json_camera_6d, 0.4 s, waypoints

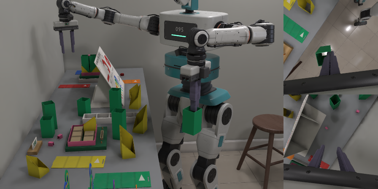R -416 -248 1945, 2 94 34, -91 15 -38, 44. L 194 48 1266, 2 94 34, 66 -27 70, 0. Base. Camera 719, -2 -94 -34
{"right": {"position": [-0.416, -0.248, 1.945], "rotation": [0.406, 0.299, -0.864, -0.914, 0.154, -0.376], "gripper": 0.044}, "left": {"position": [0.194, 0.048, 1.266], "rotation": [-0.747, -0.214, 0.629, 0.664, -0.266, 0.698], "gripper": 0.000}, "base": [0.000, 0.000, 0.000]}

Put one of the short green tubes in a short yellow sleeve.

{"right": {"position": [-0.416, -0.247, 1.945], "rotation": [0.405, 0.300, -0.863, -0.914, 0.154, -0.375], "gripper": 0.044}, "left": {"position": [0.194, 0.048, 1.266], "rotation": [-0.747, -0.214, 0.629, 0.665, -0.266, 0.698], "gripper": 0.000}, "base": [-0.007, 0.000, -0.021]}
